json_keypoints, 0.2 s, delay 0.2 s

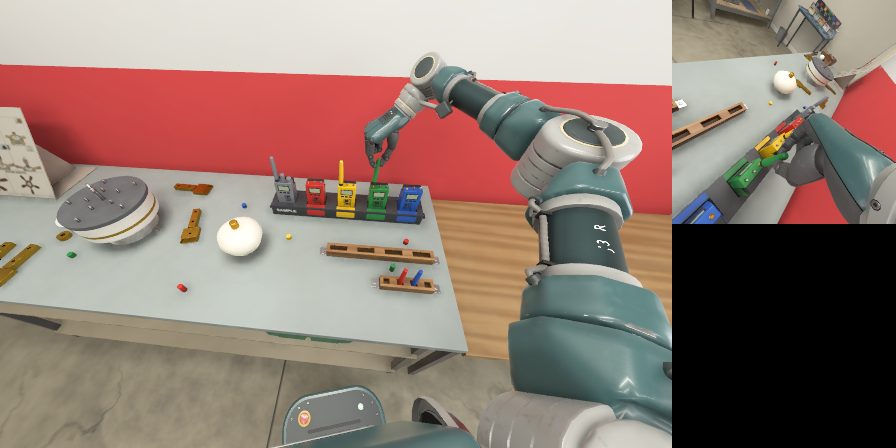R 630 -212 1010, 0 0 -100, -8 100 0, 0, tips 15 35 124, 16 56 125, 7 45 63, -10 42 56, -22 41 51. Base. Head -9 50. Camera 130 -16 1379, 63 -10 -77, -16 -99 0
{"arm": {"points": [630.2, -211.3, 1130.1, 631.3, -221.9, 1010.1, 629.6, -201.6, 1010.1], "thumb": [14.9, 34.8, 123.8], "index": [16.2, 55.6, 124.8], "middle": [6.6, 44.8, 62.8], "ring": [-9.7, 42.1, 55.9], "little": [-21.8, 41.2, 51.0]}, "base": [0.0, 0.0, 0.000], "head": [-0.161, 0.874]}

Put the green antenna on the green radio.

{"arm": {"points": [630.1, -211.5, 1121.3, 632.5, -221.3, 1001.4, 628.0, -201.8, 1001.3], "thumb": [15.8, 47.3, 119.6], "index": [17.9, 43.2, 120.0], "middle": [6.6, 44.8, 62.6], "ring": [-9.9, 41.6, 56.4], "little": [-21.5, 41.2, 50.9]}, "base": [0.1, 0.0, 0.000]}
